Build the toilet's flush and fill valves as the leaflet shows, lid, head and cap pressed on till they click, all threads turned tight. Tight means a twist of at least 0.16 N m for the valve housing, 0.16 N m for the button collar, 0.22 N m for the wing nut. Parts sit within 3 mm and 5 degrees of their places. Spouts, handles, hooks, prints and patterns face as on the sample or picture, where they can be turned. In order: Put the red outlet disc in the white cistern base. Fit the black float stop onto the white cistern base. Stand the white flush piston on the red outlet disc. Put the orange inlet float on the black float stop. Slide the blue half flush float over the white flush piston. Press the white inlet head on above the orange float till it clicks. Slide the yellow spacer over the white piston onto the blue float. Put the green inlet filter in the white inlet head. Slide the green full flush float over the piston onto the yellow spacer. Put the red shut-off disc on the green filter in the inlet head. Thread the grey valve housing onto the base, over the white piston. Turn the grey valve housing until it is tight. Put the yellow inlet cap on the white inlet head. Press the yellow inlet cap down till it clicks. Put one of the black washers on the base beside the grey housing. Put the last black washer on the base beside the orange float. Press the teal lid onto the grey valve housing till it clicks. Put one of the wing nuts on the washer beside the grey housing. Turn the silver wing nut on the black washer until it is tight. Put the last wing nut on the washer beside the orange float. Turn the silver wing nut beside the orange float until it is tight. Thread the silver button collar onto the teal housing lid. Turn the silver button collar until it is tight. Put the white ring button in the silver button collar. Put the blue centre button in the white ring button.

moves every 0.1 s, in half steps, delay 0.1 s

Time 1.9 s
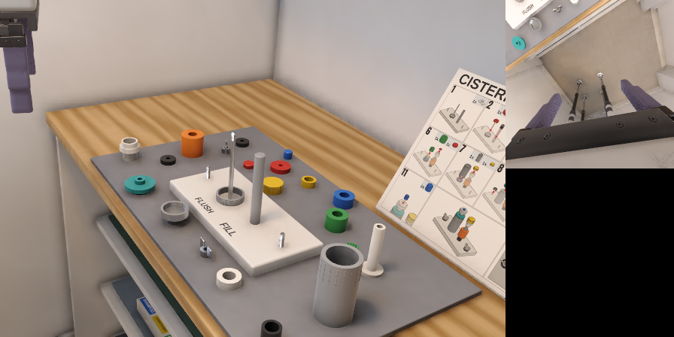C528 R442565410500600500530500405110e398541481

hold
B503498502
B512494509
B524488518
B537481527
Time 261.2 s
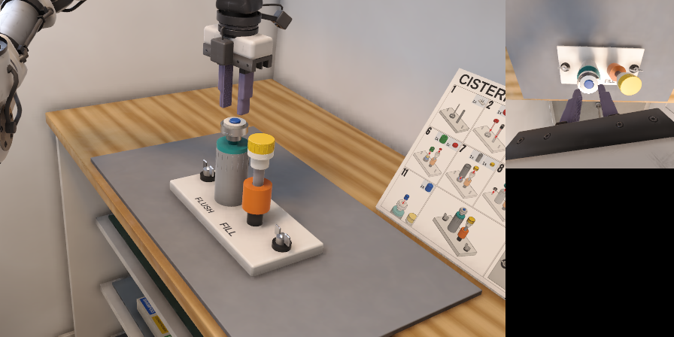C528 R500593481501600500574499433031e415552507

R457440454500500500540
R459454456500500500540
R469470466500500502540
R480482477500500502540
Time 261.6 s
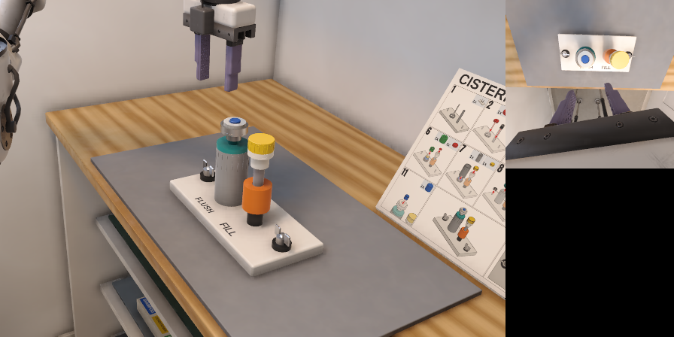C528 R491581472501600500574499433068e411547505

R490492487500500500535
R495496495
hold
hold
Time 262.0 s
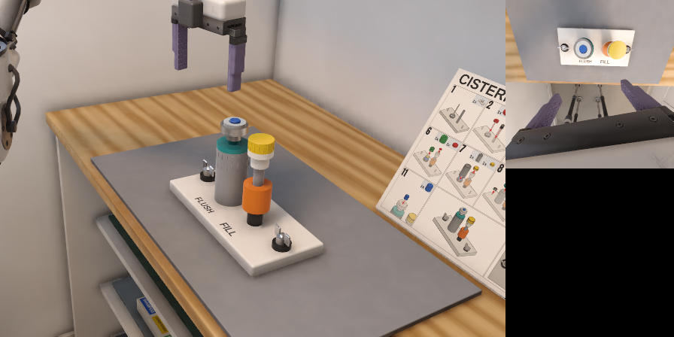C528 R489579470501600500574500433110e410546505

hold
hold
hold
hold
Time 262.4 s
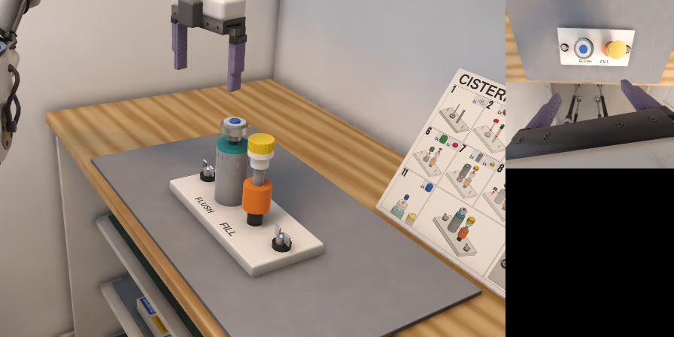C528 R489579470501600500574500433110e410546505

hold
hold
hold
hold
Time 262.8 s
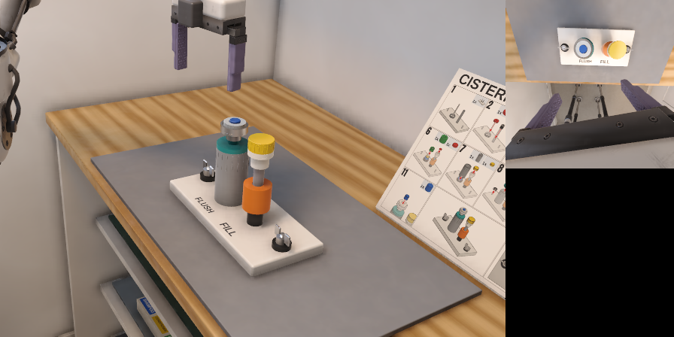C528 R490579470501600500574500433110e410546505

done
